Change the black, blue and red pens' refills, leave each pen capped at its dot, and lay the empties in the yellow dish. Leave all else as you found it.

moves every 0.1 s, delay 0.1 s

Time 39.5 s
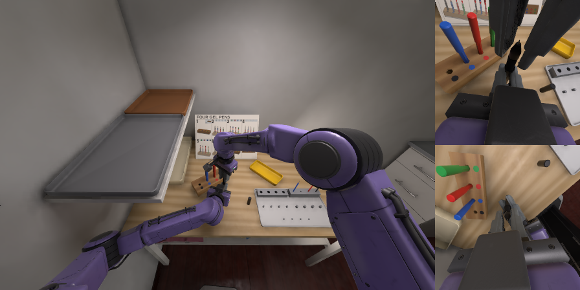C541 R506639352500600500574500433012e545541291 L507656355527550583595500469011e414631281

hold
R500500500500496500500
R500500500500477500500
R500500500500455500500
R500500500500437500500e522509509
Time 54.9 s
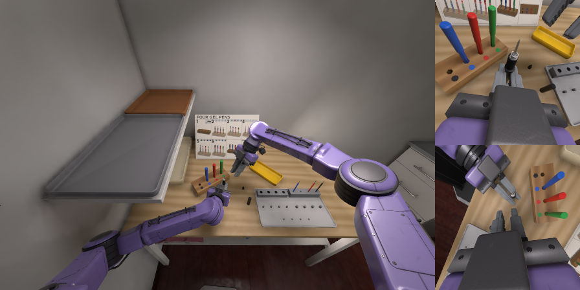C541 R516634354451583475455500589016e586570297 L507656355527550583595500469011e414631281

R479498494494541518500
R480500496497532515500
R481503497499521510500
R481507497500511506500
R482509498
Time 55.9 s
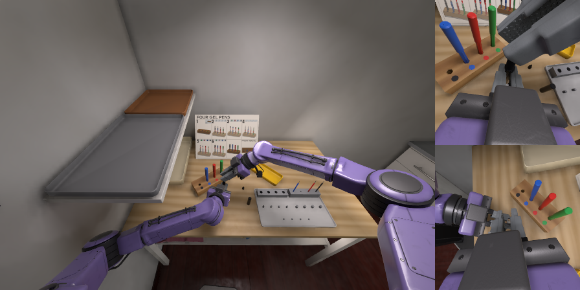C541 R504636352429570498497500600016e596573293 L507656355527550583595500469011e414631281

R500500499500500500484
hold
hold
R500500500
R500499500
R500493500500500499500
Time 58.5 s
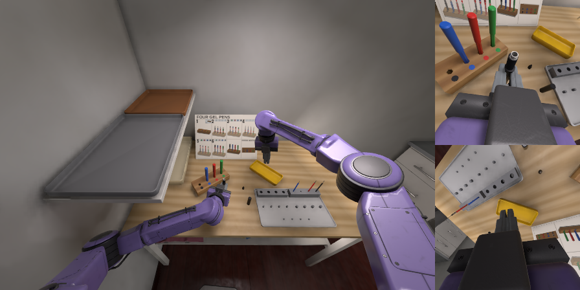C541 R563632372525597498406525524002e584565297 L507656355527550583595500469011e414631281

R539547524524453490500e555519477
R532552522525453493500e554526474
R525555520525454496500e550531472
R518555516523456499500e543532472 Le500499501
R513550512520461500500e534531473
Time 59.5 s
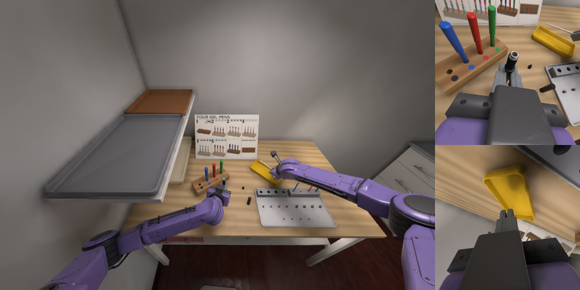C541 R578663383503579561420539454003e610582283 L507656355527550583595500469011e414630281

hold
hold
R500508500
R500515499500501500500
R499523499
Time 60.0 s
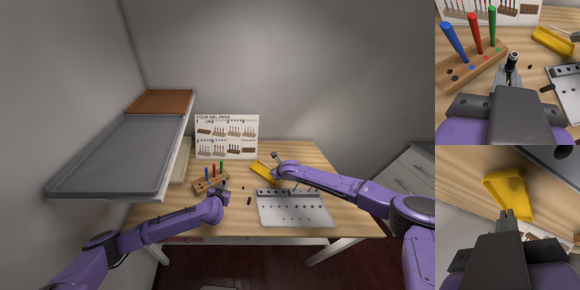C541 R579666383503579561420539454003e609583283 L507655355527550583595500469011e414630281

R499525499
R499524499500501500500
R500519500
R500513499
hold
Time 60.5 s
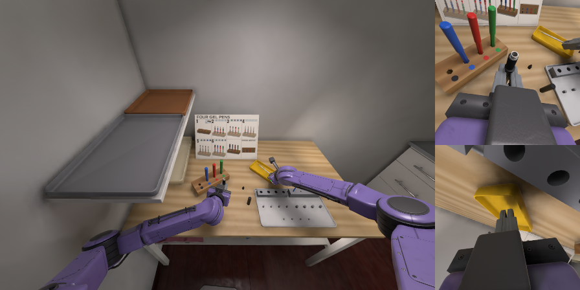C541 R578675383503579561420539455003e607587285 L507655355527550583595500469011e414630281

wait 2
R500500500
hold
R500500500500500500515
R500500500500500500507
hold
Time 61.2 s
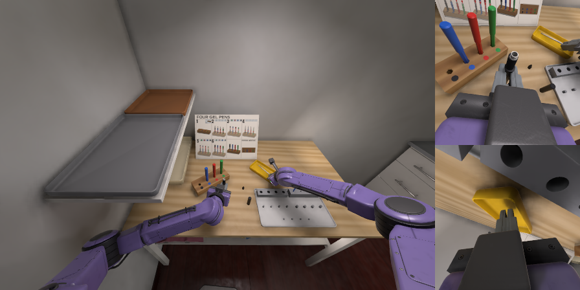C541 R578675383503579562420539455017e607587285 L507655355527550583595500469011e414630281

hold
R500496500e502501498
R500489500e504497497
R500476500499501499500e507489495
R500462499497501498500e507480497
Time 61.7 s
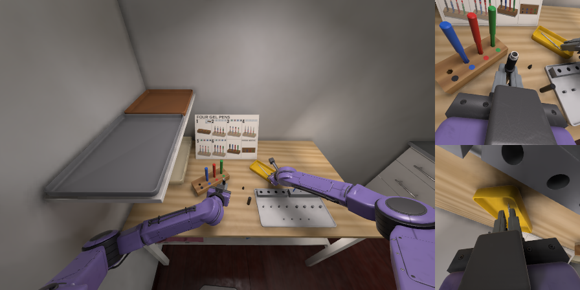C541 R579674383504579561420539455009e608586284 L507656355527550583595500469011e414630281

R501448499494503496500e506473498
R502438498490505494500e502467502
R507435494486507493507e498464502
R516435490482509493500e496466503
R530446483480512496500
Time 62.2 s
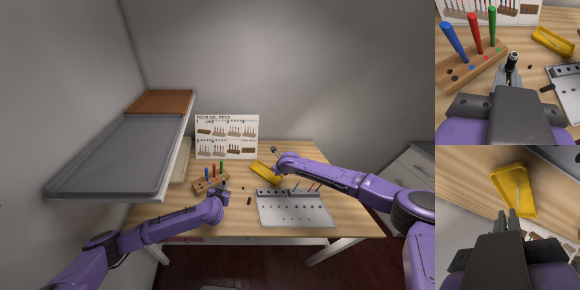C541 R580651382513585552420539455016e609574284 L507656355527550583595500469011e414630281

R545462476480516502500
R557479471481519507500
R564491468483520510500
R566497468484519511500e516503484
R566500467485519511500e515506485
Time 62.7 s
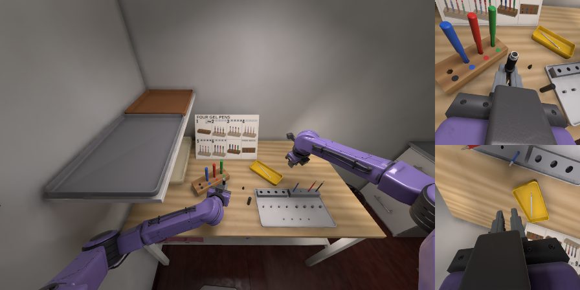C541 R600639372516596525409524467016e613569279 L507656355527550583595500469011e414630281

R565501468486518511500e512506487
R563501469487517512500e509507491
R556504472488515511500
R544509478491511509500
R529514486494507506500
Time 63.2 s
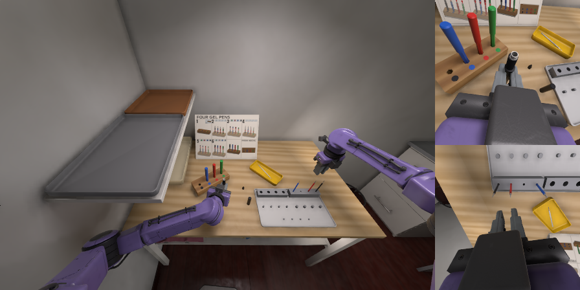C541 R625640360503600504401504487016e617572275 L507656355527550583595500469011e413630281

R515518493
R505516497
R501510499
hold
hold
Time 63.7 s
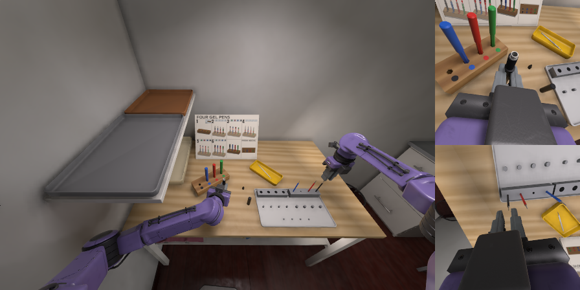C541 R631646357499600500400499491016e616574276 L507656355527550583595500469011e414630281

hold
R499506499500501499496
R498511498
R498515498
R498515499
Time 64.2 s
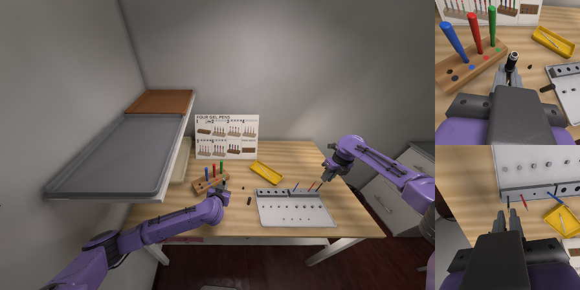C541 R630648356500600500400500492012e617575276 L507656355527550583595500469011e414630281

R499510499
R499505500500500500488
hold
R500499500
R500492500
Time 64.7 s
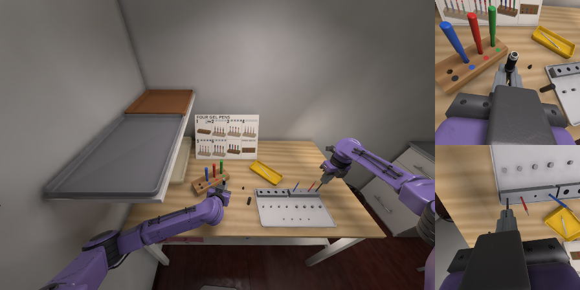C541 R630651356500600500400500492000e616576276 L507656355527550583595500469011e414630281

R500482500
R500468500
R500456500
R500443500e503482492
R499432499
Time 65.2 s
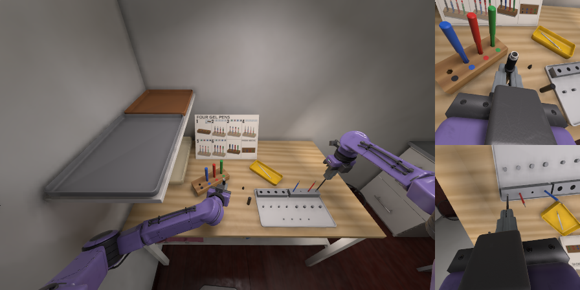C541 R630638356501600500400501492000e617571274 L507656355527550583595500469011e414630281

R496425499
R491424499
R475431499
R458442499
R440460498
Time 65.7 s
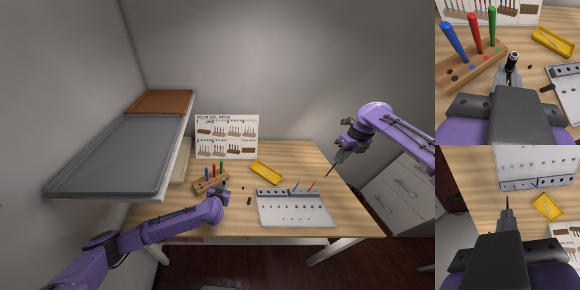C541 R624609356500600500400500492000e617560272 L507656355527550583595500469011e414630281

R429477497e495486500
R423490496
R420497497
R419500497
R419501497
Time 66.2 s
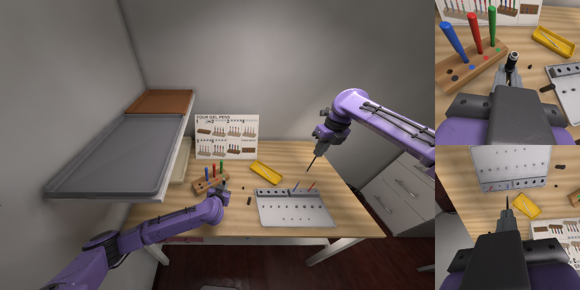C541 R593603355501600500400501492000e613554274 L507656355527550583595500469011e414630281

R419500496e480490516
R419500496
R419501496
R420501497
R420501497
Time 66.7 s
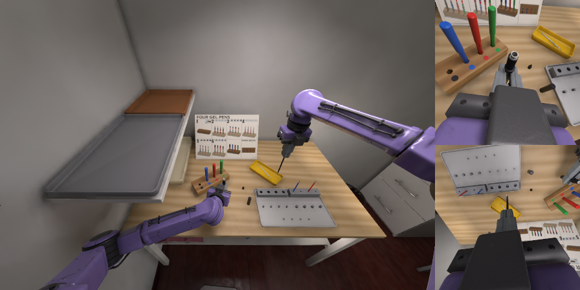C541 R560603354501600500400501492000e602549282 L507656355527550583595500469011e414630281

R420500497e460492523
R420500497e457494522
R420500496e453496521
R421500497e449496519
R423500497e446498517
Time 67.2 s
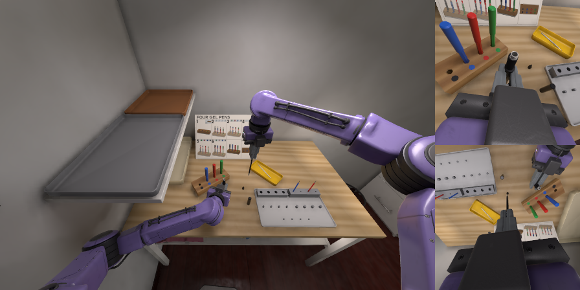C541 R528603353501600499400501492000e584546291 L507656355527550583595500469011e414630281

R433503497
R446507497
R466512498
R483515500
R494512500
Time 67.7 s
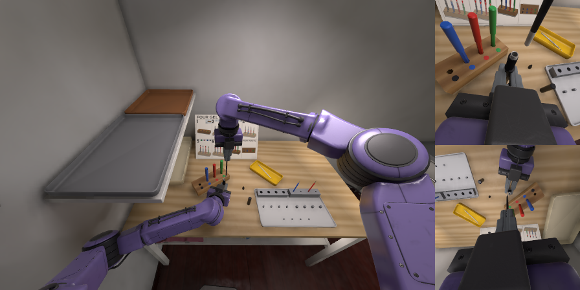C541 R507607352501600499400501492000e569547295 L508656355527550583595500469011e414630281

hold
hold
hold
R500500500
hold
R500501501
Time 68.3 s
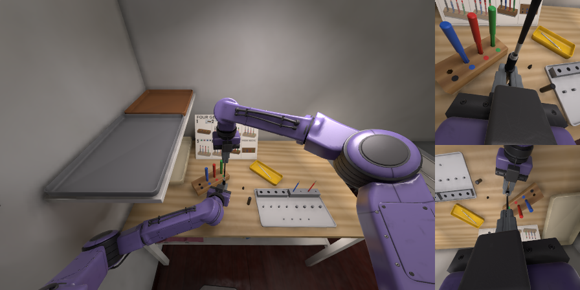C541 R506608352500600500400500492000e568548296 L507656355527550583595500469011e414630281

R500502501
R499503501
hold
R500502501
R500503500
